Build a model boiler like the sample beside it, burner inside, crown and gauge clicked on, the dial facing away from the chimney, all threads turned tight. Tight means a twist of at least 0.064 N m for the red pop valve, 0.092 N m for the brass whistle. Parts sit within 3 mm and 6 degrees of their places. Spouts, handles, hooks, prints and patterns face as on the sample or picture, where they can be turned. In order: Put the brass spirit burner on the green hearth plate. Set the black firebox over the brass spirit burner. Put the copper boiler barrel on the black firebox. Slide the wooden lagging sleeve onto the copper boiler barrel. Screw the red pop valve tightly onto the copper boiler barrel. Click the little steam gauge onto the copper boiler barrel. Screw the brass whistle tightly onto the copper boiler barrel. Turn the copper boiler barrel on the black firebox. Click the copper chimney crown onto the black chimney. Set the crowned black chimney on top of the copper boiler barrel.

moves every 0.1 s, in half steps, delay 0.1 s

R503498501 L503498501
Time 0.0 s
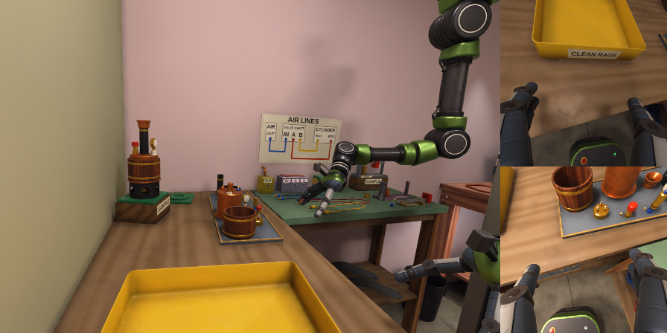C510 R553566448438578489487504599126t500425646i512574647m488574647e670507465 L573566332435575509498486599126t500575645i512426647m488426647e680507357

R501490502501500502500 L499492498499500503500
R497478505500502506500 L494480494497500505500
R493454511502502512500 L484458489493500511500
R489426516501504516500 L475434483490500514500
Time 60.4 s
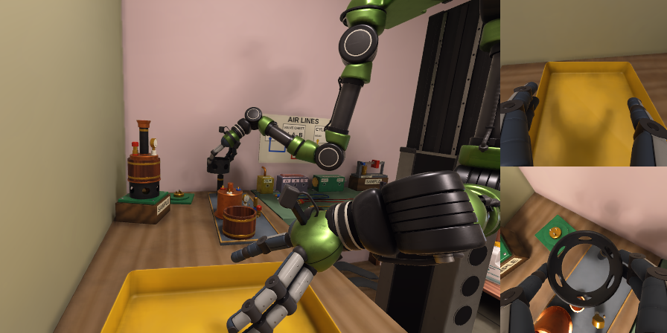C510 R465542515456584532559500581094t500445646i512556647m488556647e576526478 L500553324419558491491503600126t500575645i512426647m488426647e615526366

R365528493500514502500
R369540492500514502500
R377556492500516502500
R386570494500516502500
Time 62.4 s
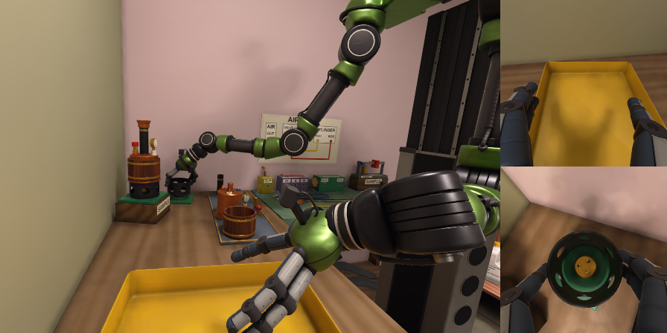C510 R425569514462584540573500568094t500445646i512556647m488556647e543515483 L500553324419558491491503600126t500575645i512426647m488426647e615526366

hold
R502504500500500498500
R502512500
R500518500498500499500
R502518500
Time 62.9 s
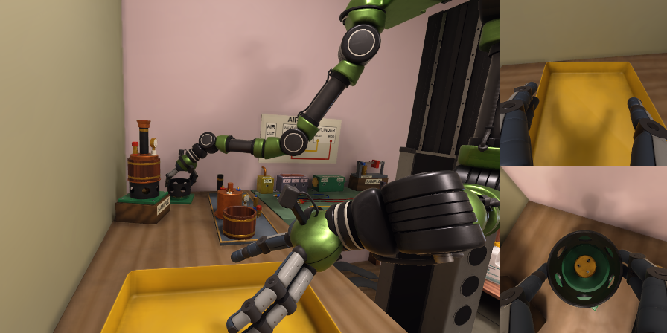C510 R425570514463584540573500568094t500445646i512556647m488556647e543515483 L500553324419558491491503600126t500575645i512426647m488426647e615526366

R502514500
R504512499
hold
hold
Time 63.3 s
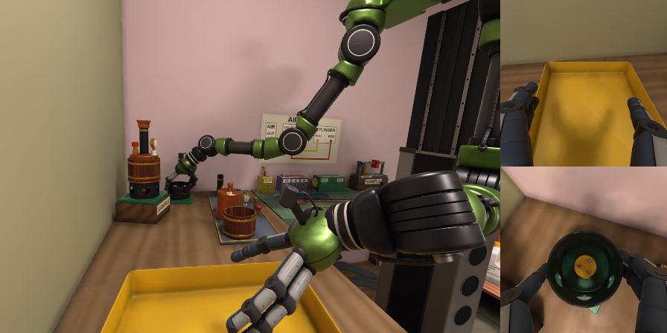C510 R425574514463584539573500568094t500445646i512556647m488556647e542514484 L500553324419558491491503600126t500575645i512426647m488426647e615526366

R501498498
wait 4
Rt500513501i500488501m500489501
R504494499t500504500i500496500m500496500
R509484494t500499500i500501500m500501500
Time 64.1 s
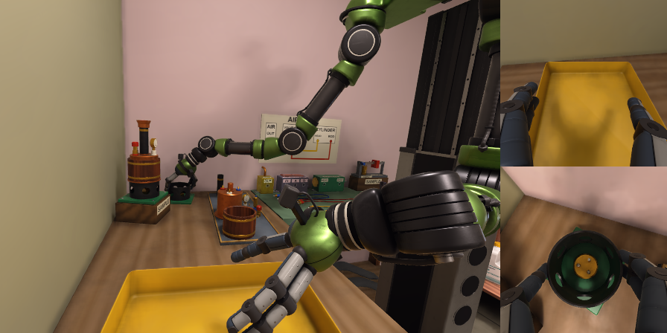C510 R425574513463584539573500569094t500445646i512556647m488556647e542514484 L500553324419558491491503600126t500575645i512426647m488426647e615526366

R515468486t500498500i500502500m500502500
R527444473t500497500i500503500m500503500
R541426464t500501500i500500501m500501500
R558422449505500503500t500495500i500504500m500505500
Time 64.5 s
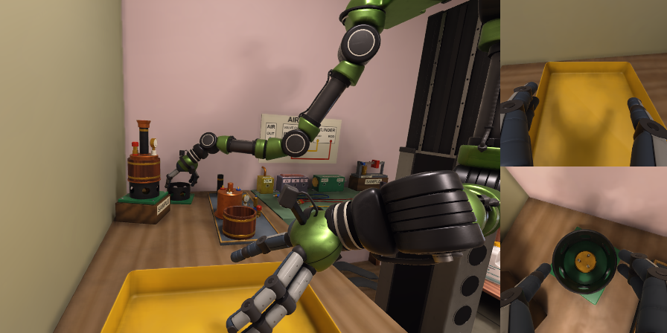C510 R428567510463584539573501569099t500442645i512559647m488559647e546517482 L500552324419558491491503600126t500575645i512426647m488426647e615526366

R574430439508498508500t500495500m500503500
R590444429514496515500
R600456425517496521500
R605466424521496526500
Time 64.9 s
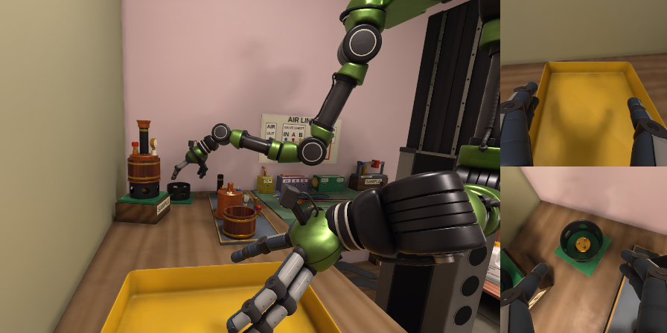C510 R439557501458580543572501570107t500438645i512562647m488561647e558522477 L500553324419558491491503600126t500575645i512426647m488426647e615526366

R607472423521498528500
R607478423519498528500
R607480423518498525500
R607484423516496517500
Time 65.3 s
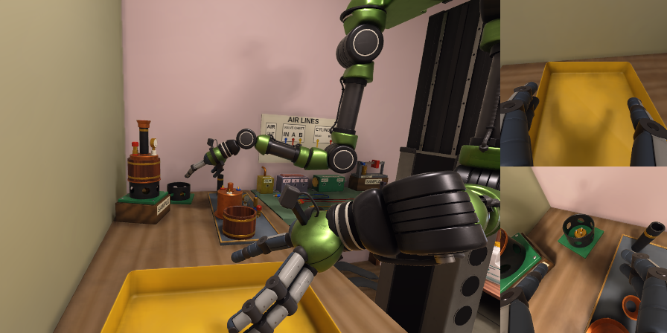C510 R457552488446567550570504571107t500437645i512562647m488561647e582526473 L501553324419557491491503600126t500575645i512426647m488426647e615526366

R605486424514496509500
R605490424511496502500
R605492424508496498500
R608498425503494497500
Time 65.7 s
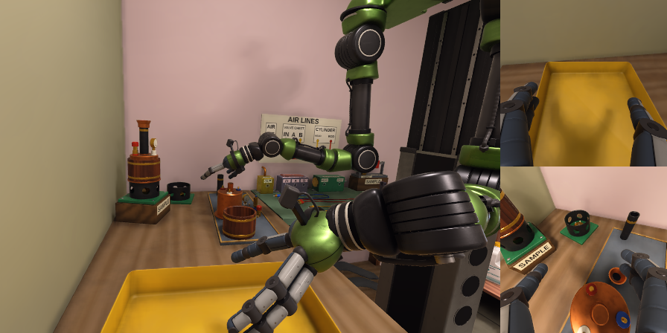C510 R475550474441560554569502573107t500437645i512562647m488561647e602525476 L501553324419557491491503600126t500575645i512426647m488426647e615526366

R606502428501492496500
R600512435499492496500
R585520443
R557528464
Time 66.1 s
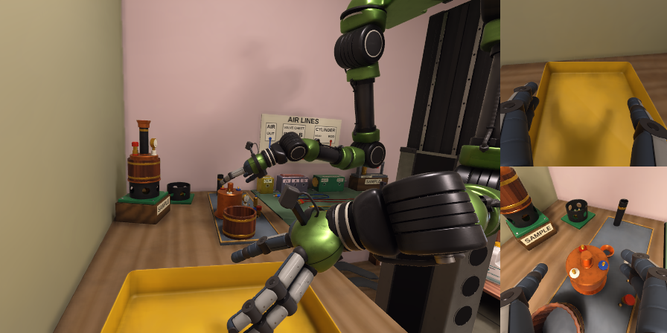C510 R492551462440561552566500576107t500437645i512562647m488561647e613522485 L501553324419557491491503600126t500575645i512426647m488426647e614526366

R531530482
R511524495
R504512499
hold
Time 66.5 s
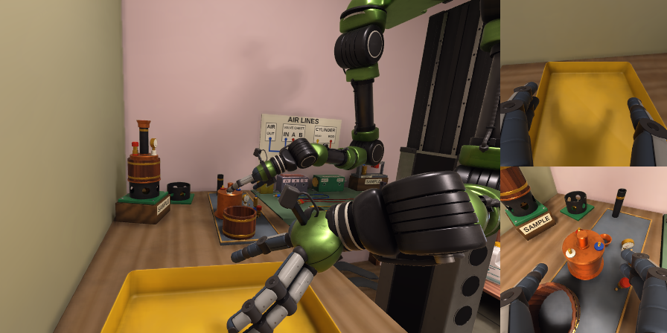C510 R497555459440561552565500576107t500437645i512562647m488561647e614521491 L500553324419558491491503600126t500575645i512426647m488426647e614526365

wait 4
R500500502
R499500502
hold
hold
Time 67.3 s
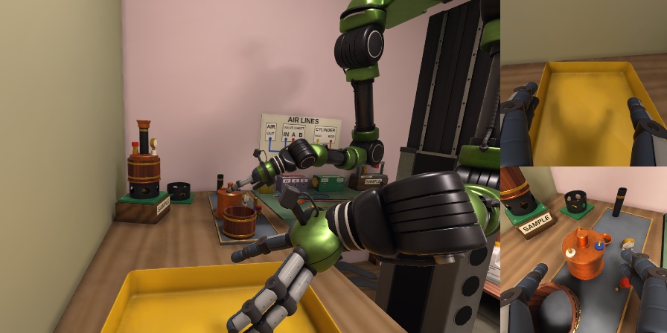C510 R497556459440561552565500576107t500437645i512562647m488561647e614521490 L500553324419558491491503600126t500575645i512426647m488426647e614526365

hold
R494508510498498500500
R484520518
R471532527
R465536533
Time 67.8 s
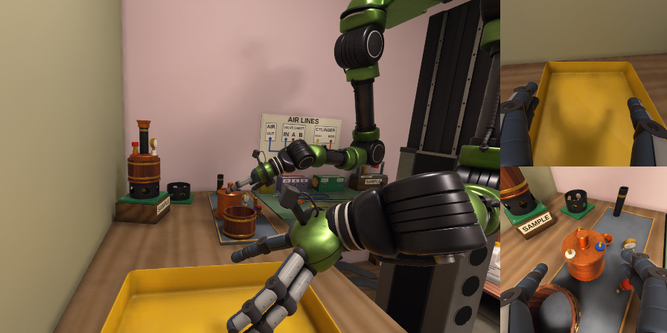C510 R496557460440561551565500576107t500437645i512562647m488561647e615521489 L501553324419557491491503600126t500575645i512426647m488426647e614526365

R463540535
R465538533500498500500t500504500i500496500m500497500
R470532528t500505500i500495500m500496500
R474526522t500505500i500495500m500496500
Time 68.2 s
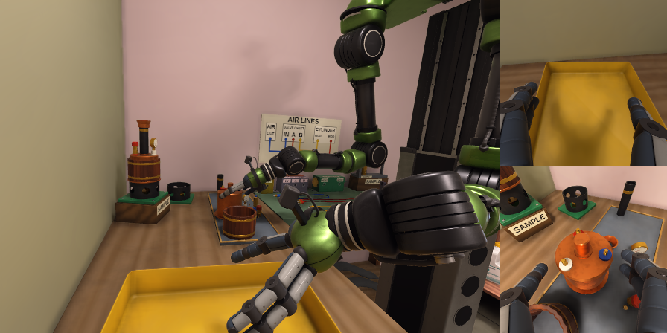C510 R489564466440561551564500577106t500438645i512561647m488561647e614522484 L500553324419558491491503600126t500575645i512426647m488426647e614526365

R485516516t500505500i500495500m500496500
Rt500505500i500495500m500496500
Rt500505500i500495500m500496500
Rt500505500i500495500m500496500
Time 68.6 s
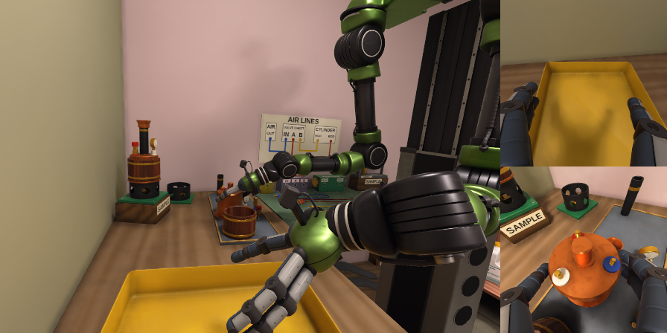C510 R486567468439561550564500577094t500444645i512555646m488556647e612523481 L500553324419558491491503600126t500575645i512426647m488426647e614526365

Rt500505500i500494500m500496500
Rt500505500i500499500m500495500
Ri500496500m500497500
Rt500513500i500489501m500491501
Rt500522499i500482500m500484500
Rt500524498i500480500m500481500
R502490500t500525497i500479499m500480499
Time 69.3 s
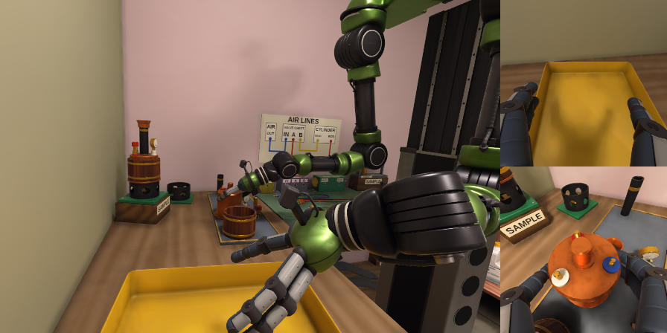C510 R486567469439561550564500577085t500450645i512552646m488552647e612523481 L500553324419558491491503600126t500575645i512426647m488426647e614526365

R502474501
R499444504500498500500
R492410508500494500500t500524498
R479386517500486500500
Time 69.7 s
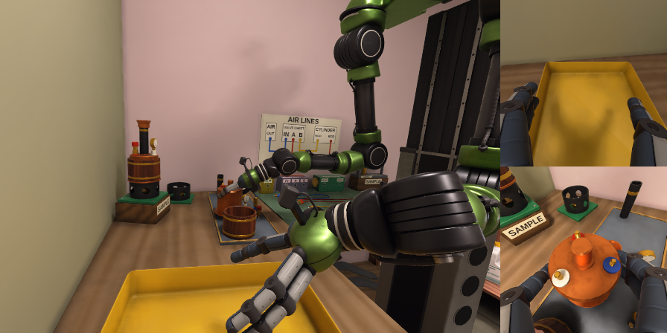C510 R485563469439562550563500577085t500450645i512552646m488552647e613523481 L500553324419558491491503600126t500575645i512426647m488426647e614526366

R462380532500474500500
R444386548500464502500
R424402561500458502500
R410420571501456504500
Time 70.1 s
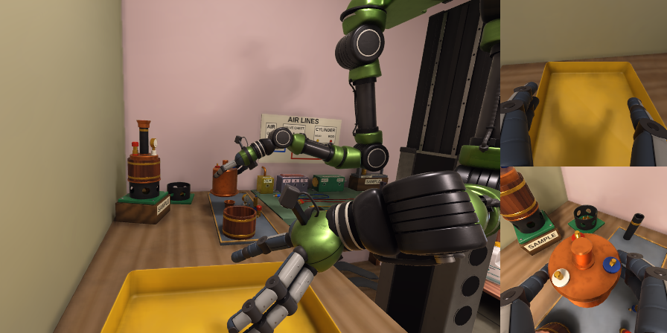C510 R478545475434563540552500586085t500450645i512552646m488552647e611523476 L501553324419557491491503600126t500575645i512426647m488426647e615526366

R399440579501456504500
R396458584501458504500
R393470587500458502500
R393484587500458502500
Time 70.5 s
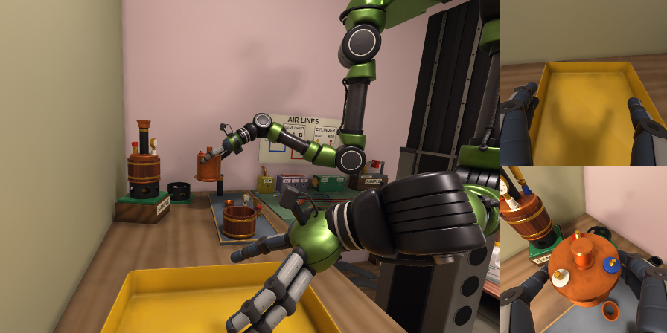C510 R461536487425562522529500596085t500450645i512552646m488552647e591526472 L500553324419558491491503600126t500575645i512426647m488426647e614526366

R394494589500458502500
R395508586500458502500
R397518586500460502500
R405530578500464502500
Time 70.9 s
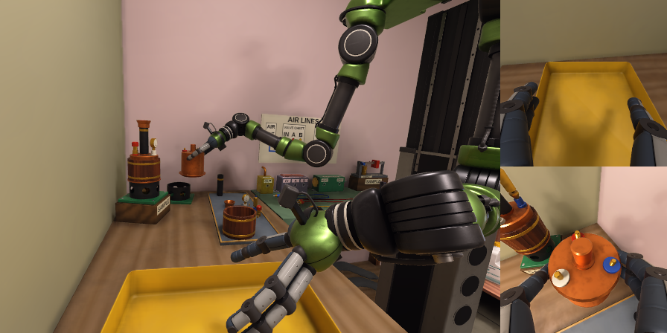C510 R442538502422562503504500600084t500450645i512552646m488552647e566524482 L500553324419558491491503600126t500575645i512426647m488426647e615526366

R416540569500470502500
R438542552500480500500
R462540532
R483528514
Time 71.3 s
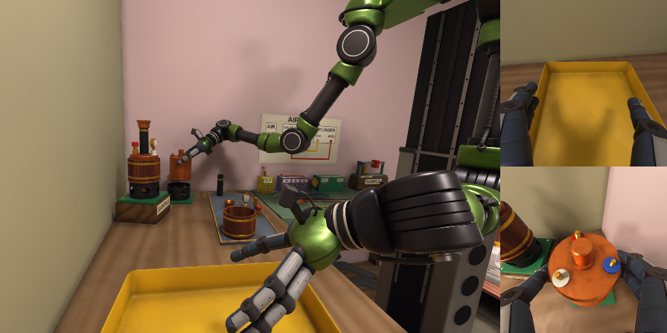C510 R427545513422562489487501599084t500450645i512552646m488552647e547514494 L500553324419558491491503600126t500575645i512426647m488426647e615526366

hold
hold
hold
R504492499500500502500
